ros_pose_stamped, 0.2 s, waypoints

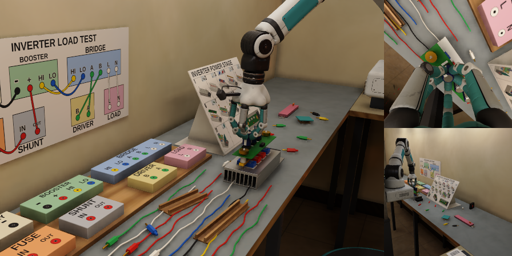R 429 516 135, 2 1 -100, -1 -100 -1, 18, tips 0 -16 145, 16 -5 145, 10 14 145, -10 14 145, -16 -5 145. Base. Camera 37 1657 523, 43 -85 -30, -89 -46 5
pose: {position: {x: 0.4295, y: 0.5164, z: 0.1349}, orientation: {x: -1.000, y: 0.006, z: -0.008, w: 0.007}}
gripper: {position: 0.0178}
thumb: {thumb_x: 0.0000, thumb_y: -0.0158, thumb_z: 0.1450}
index: {index_x: 0.0156, index_y: -0.0051, index_z: 0.1449}
middle: {middle_x: 0.0098, middle_y: 0.0142, middle_z: 0.1449}
ring: {ring_x: -0.0102, ring_y: 0.0145, ring_z: 0.1449}
little: {little_x: -0.0160, little_y: -0.0052, little_z: 0.1450}
base: {forward: 0.0000, left: 0.0000, turn_left: 0.000}

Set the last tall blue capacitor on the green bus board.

pose: {position: {x: 0.4288, y: 0.5151, z: 0.1233}, orientation: {x: -1.000, y: 0.006, z: -0.006, w: 0.005}}
gripper: {position: 0.0033}
thumb: {thumb_x: 0.0000, thumb_y: 0.0062, thumb_z: 0.1300}
index: {index_x: -0.0137, index_y: 0.0058, index_z: 0.1216}
middle: {middle_x: -0.0092, middle_y: -0.0128, middle_z: 0.1209}
ring: {ring_x: 0.0088, ring_y: -0.0126, ring_z: 0.1210}
little: {little_x: 0.0149, little_y: 0.0048, little_z: 0.1210}
base: {forward: -0.0001, left: 0.0002, turn_left: 0.000}
